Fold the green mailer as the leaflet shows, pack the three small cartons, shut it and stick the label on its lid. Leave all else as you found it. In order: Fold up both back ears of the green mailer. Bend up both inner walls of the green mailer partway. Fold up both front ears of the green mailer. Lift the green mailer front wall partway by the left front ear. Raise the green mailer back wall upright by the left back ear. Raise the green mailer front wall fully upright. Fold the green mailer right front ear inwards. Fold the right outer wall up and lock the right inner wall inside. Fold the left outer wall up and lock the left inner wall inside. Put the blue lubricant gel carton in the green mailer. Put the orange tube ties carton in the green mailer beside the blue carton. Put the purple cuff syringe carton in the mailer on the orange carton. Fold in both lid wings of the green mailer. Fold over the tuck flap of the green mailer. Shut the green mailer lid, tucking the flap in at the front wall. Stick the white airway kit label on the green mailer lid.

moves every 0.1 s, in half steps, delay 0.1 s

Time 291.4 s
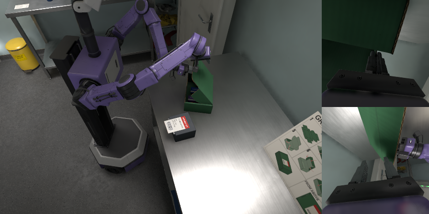C553 R549683463531584545405526518048e461663401 L552721483596525488511505599006e471648542

R467528503
R466534505498498498500
R468540505499498496500 L500498500500500500500
R478544505498498489500 L502496500
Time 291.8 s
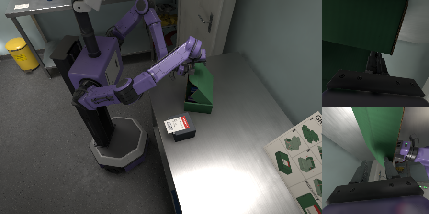C553 R544687463531583546405527516047e459663394 L552721483596524488511505599006e471648542

R487546503497500487500
R498544502
R504542499500500500500e507520489
R511536498501500513500
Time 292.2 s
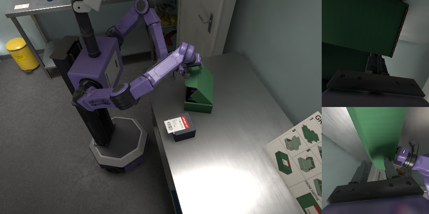C553 R541694464537582545407533516048e456663387 L552721483596524487512505599006e471648542

R513532499503500523500
R515526499504500530500
R515526499505500530500
R517526498
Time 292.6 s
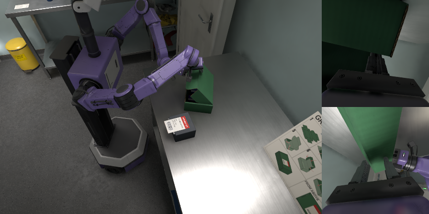C553 R543699463527584546404522516048e460667391 L552721483596525488511505599006e471648542

R517528496500500508500
R519528496502500511500
R521528497501500521500
R523528497504500528500
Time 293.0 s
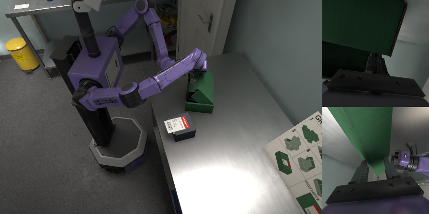C553 R545703463518586548402511516049e464670396 L552721483596525488511505599006e471648542

R521530497504500528500
R515528497502500519500
hold
hold
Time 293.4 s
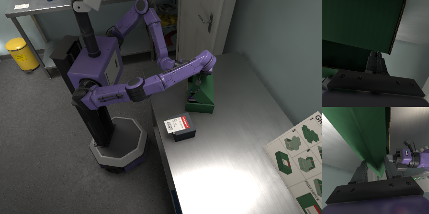C553 R549705462505586551401496516049e468675408 L552721484596525488511505599006e471648542

R500514500
hold
L500498498500500500510
R502514500500496500500 L498498498e502504509
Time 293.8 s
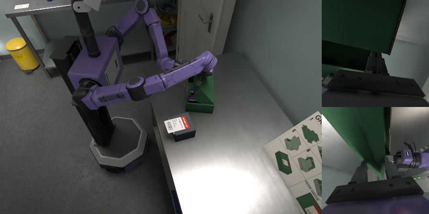C553 R549706462505586550401496516049e468676409 L552721484596524488511505599006e471648542

R502514500500492498500 L490498500e504506519
R504512499 L461492508e496502536
R504512499498496500500 L435484516e480486541
R502512500498500498500 L425486524505502503500e468478542
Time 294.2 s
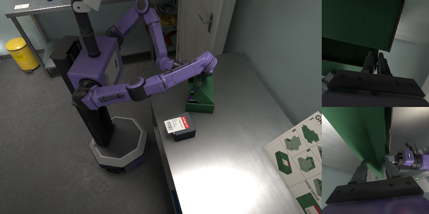C553 R549706462504586551401497513049e469676410 L549720484596524488511505599016e472648545

R498510502497500495500 L431492531513504507500e470484549
R496510501497500493500 L441498536516504510500e472492559
R496510501498500491500 L446498539516504510500e468490558
R494514501499500487500 L457492546517504514500e453486561
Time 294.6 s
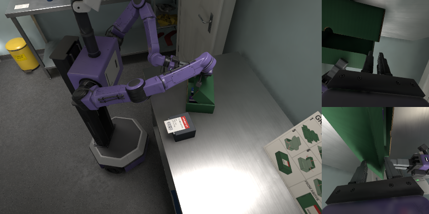C553 R549708462506587550401500513049e468676407 L536717489595528487513500599016e466645555

R489520502498500481500 L470484553516504518500e446494576
R485524501497500479500 L477476556516504520500e447514599
R484526500497500477500 L482476560515506522500e450536610
R479532501496500474500 L493472566521508525500e449552614
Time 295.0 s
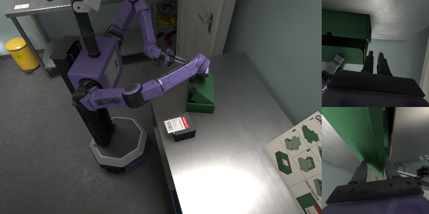C553 R547710463515586549401510513049e465673396 L530715498592538488516491598016e457645569

R473542502496500472500 L504468571524510530500e451562606
R469546503497498477500e476502445 L518472566527514533500e467564583
R470546504498498483500e483508459 L525480553525516532500e488556553
R481532504 L521492534519512523500e502536525
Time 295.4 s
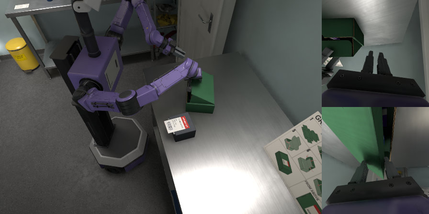C553 R542717463530583547405528512049e460672385 L530709510583555489525481595016e449655588

R492518500500500498500 L511498515
hold
hold
hold
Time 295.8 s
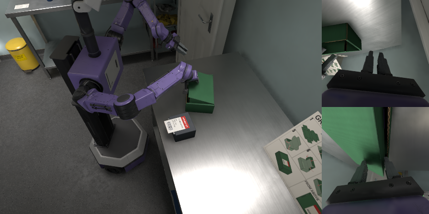C553 R540720464534582547406532512049e459673382 L532708515576564490532476592016e449660592

hold
R494498488500500508536
R490496481501500513500
R486512482499500512500
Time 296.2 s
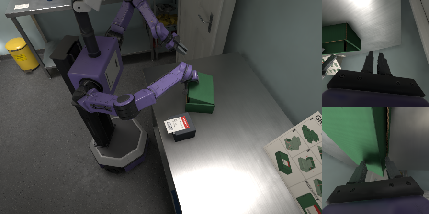C553 R539720463532582547405530512070e459673382 L532708515576564490532476592016e449660592

R485534493
R488544499
R494542501
R498534500
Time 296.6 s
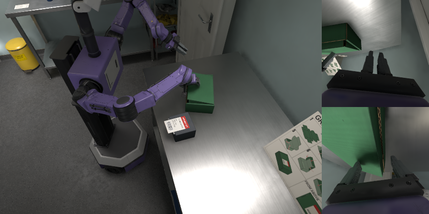C553 R537725461529584547404526512085e458674380 L532708515576564490532476592016e449660592

R500526500
R500516500
R500502500
R500468500
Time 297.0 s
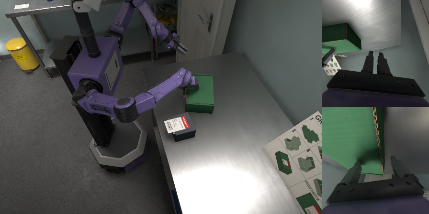C553 R536729461529584547404526512085e458675380 L532708515576564490532476592016e449660592

R498432500e493480503
R491404502
R487404501
R489434502
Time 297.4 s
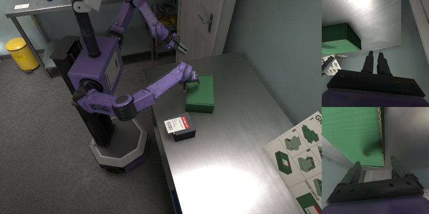C553 R536717461528584547404526512085e457672380 L532708514576564490532476592016e449660592

hold
hold
hold
hold
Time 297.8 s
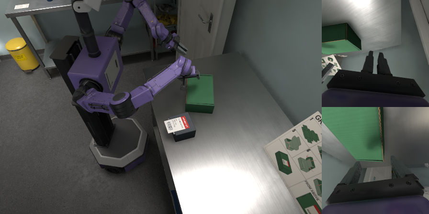C553 R535711461528584547404526512085e456668381 L532708515576564490532476592016e449660592

hold
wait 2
R500500498
hold
hold
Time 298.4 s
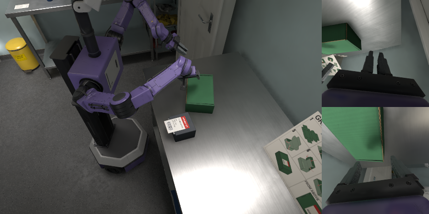C553 R535711461528584547404526512085e456668381 L532708515576564490532476592016e449660592

hold
R482498463499496485460
R462498426500494471460
R446494397501492461460e406522382
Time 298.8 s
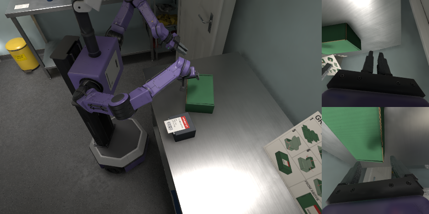C553 R533711458532583547405531510067e455668379 L533708515576564490532476592016e449660592

R442494394499492459478e398536389
R444494397499490461500e392548399
R447494400497490460500e383556410
R447494400497492460500
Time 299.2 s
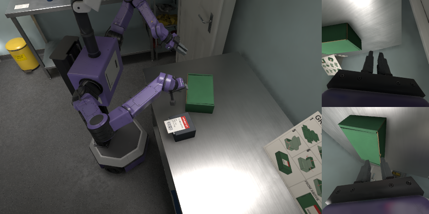C553 R523710439549572549416554506030e436674358 L532708514576564490532476592016e449660592

R444494397497492460500
R442494396499492461500
R444494397499492461500
R446494397498492463500
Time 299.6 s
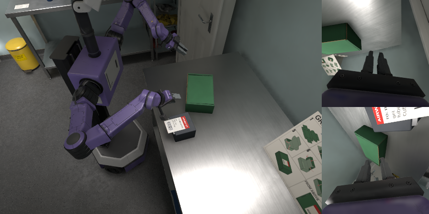C553 R513709420564558551433574501030e412686345 L532708514576564490532476592016e449660592

R446494397496492462500
R444492397497490460500
R442494396499490461500
R442496396499492461500
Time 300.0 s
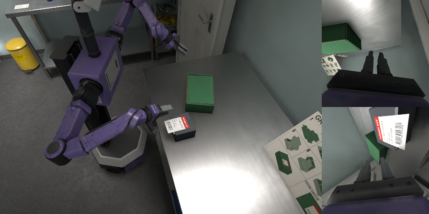C553 R502707401573541554453588497030e387701344 L532708515576564490532476592016e449660592

R445508401499492461500
R457536418499492467500
R474568445500494475500
R503588480
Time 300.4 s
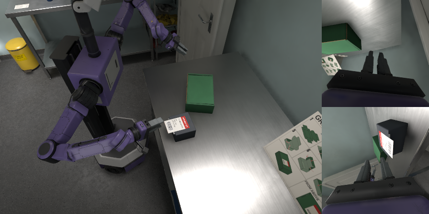C553 R493711385578524557475597494030e369716352 L532708514576564490532476592016e449660592

R525588508
R525560516
hold
R502506502
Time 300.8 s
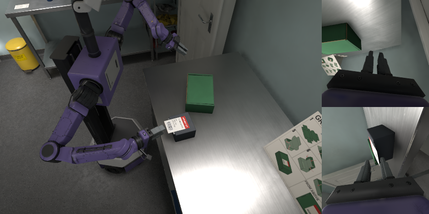C553 R496724385579521558479597494030e369721354 L532708514576564490532476592016e449660592

hold
R500500500
R504500501
R514504509
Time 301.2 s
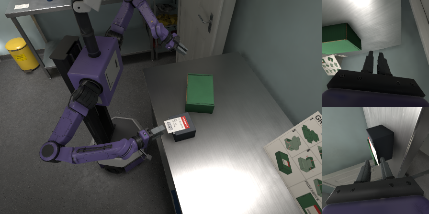C553 R496725385579521558478597494030e369721354 L532708514576564490532476592016e449660592

R527506518
R535508525
R535510526
R523508517
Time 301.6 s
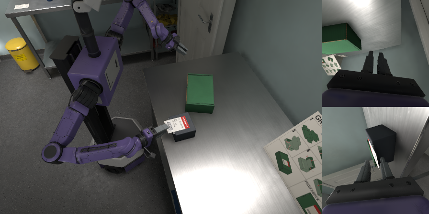C553 R501726388579521558478597494030e373719351 L532708514576564490532476592016e449660592

hold
hold
hold
R500500500500500500470 L500500500500500502484
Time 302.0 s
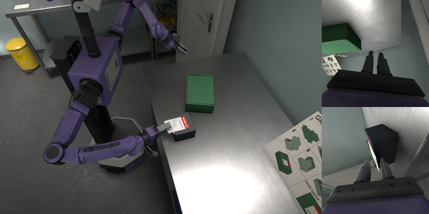C553 R503727390579521558478597494030e376717350 L532708514576564490532476592016e449660592

hold
hold
hold
R494488499 L509500488500506500500
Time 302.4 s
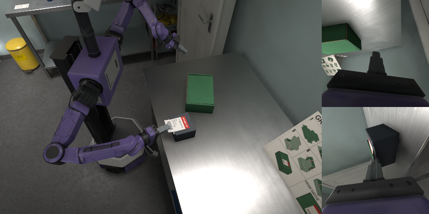C553 R503726390579520558479598494000e376717350 L532708515576565490532477592000e449660592

R486460497 L522500468497518503500e521512497
R487424501 L532502452494530507500
R497402512500502500500 L533502444494534509500
R521406535500506500500 L533502444494536509500
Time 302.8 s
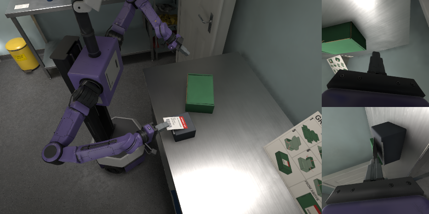C553 R501717390579521558478597494000e375716350 L536708508572567480544479588000e452661591

R543432563498510500500 L538502443494536507500
R554460578500514500500 L535502446494534507500
R549482581500514500500 L529502453494530507500
R543494573500512498500 L523500460497526505500
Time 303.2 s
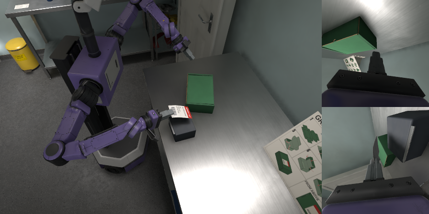C553 R509706401582522552477597495000e383706345 L542709498562569464562485577000e458662587

R539500571500510498500 L523500462497524505500
R540500569500510498500 L523500462497524505500
R540502569502512500500 L523500462495524505500
R545500574502514500500e596470503 L525502461495526505500
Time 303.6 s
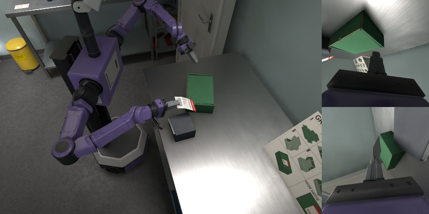C553 R516706414586522547478597496000e396697343 L547709491553571453574489566000e464663583

R552498586500516500500e618472515 L527502455494530507500
R558498595500518498500 L530502449494534507500
R563498601502518498500 L535502446494536507500
R563498603502520498500 L535502446494536507500
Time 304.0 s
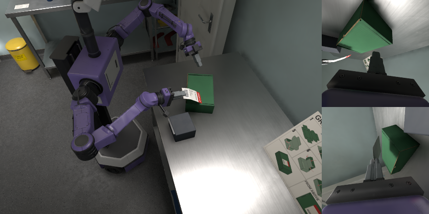C553 R526706430590522538477597498000e417691346 L552710483539571442586494551000e472668577

R561498602500520498500 L533500446494534509500
R558506597500518500500 L525500454494530507500
R555522591500516500500 L514500473
R543526571500514500500
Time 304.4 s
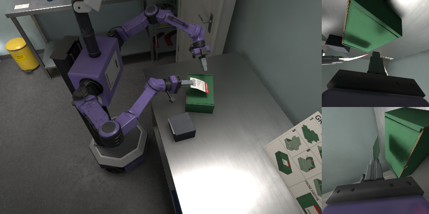C553 R537706449594521528478597502000e442688358 L558710474523571433595500532000e481674567

R523518542
L498498502
hold
hold
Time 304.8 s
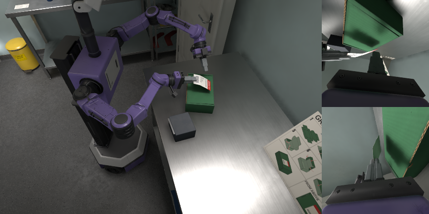C553 R541709456595521523478598503000e453688368 L558710473522571433595500531000e482675565

hold
hold
R500500500
hold
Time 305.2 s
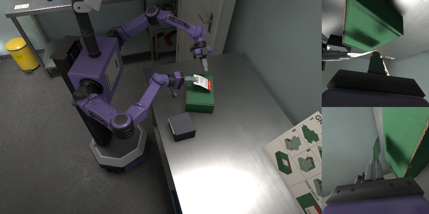C553 R541709456595521523478597503000e453688368 L558710473522571433595500531000e482675565

L498500502
L500500502
hold
hold
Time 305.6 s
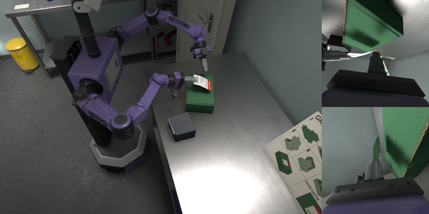C553 R541709456595521523478597503000e453688368 L558710474522571433595500531000e482675565

R500500500
L499500496
R500508500 L505504468
R498516502 L511508435
R498524502 L515512409
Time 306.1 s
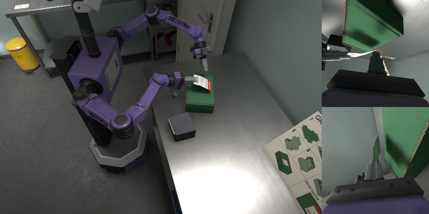C553 R541710456595521523478598503000e453689368 L558710472522571433595500531000e483675564

R496526501 L516514405e527510420
R494532501 L511522433
R493536505 L505532468
R493540505 L503538495
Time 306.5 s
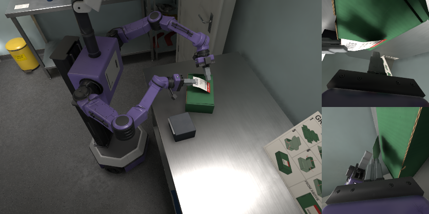C553 R541714456595521523478597503000e454691368 L561713456522571433595500531000e487676551

R493538505 L502542502
R494532501 L502540502
R494524499 L500538500
R496514499 L498532500
